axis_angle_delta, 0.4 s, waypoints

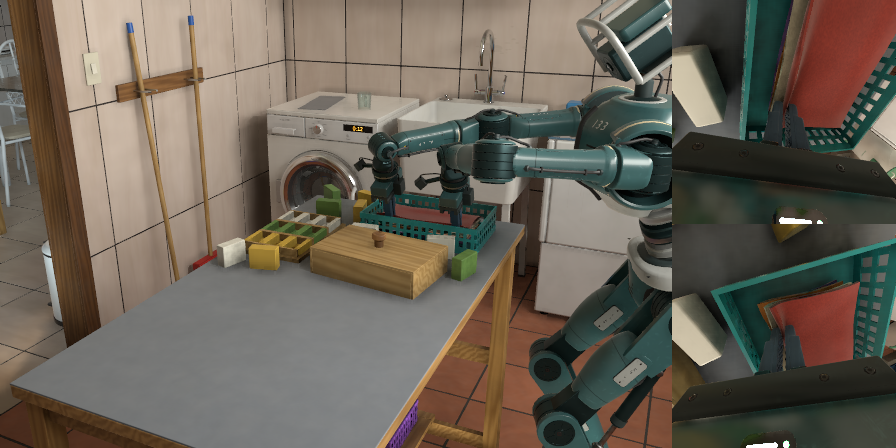R 605 -84 61, -7 -28 -96, -25 -92 29, 6. L 427 -37 58, -8 -29 -95, -24 -92 30, 6. Base. Camera 383 1660 693, 20 -92 -35, -98 -20 -1

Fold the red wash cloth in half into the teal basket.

right position: 0.0 0.0 0.0; rotation: 0.26 -0.94 -0.24 0.1; gripper: 2.4
left position: 0.0 0.0 0.0; rotation: 0.98 -0.14 0.14 0.1; gripper: 2.4
base: 0.0 0.0 0.0
